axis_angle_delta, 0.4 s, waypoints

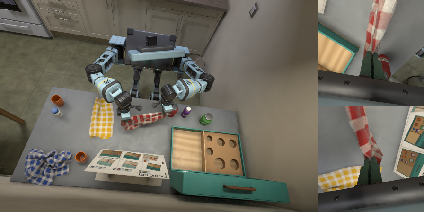R 638 -98 184, 15 5 -99, 94 29 16, 2. L 564 138 183, 16 5 -99, -94 -30 -16, 2. Base. Camera 973 3 1111, -44 10 -90, -6 99 13

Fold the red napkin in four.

right position: 4.7 4.3 0.0; rotation: 0.22 -0.47 0.86 15.2; gripper: 0.0
left position: 0.1 1.8 0.0; rotation: 0.23 -0.47 0.85 15.3; gripper: 0.0
base: 0.0 0.0 0.0
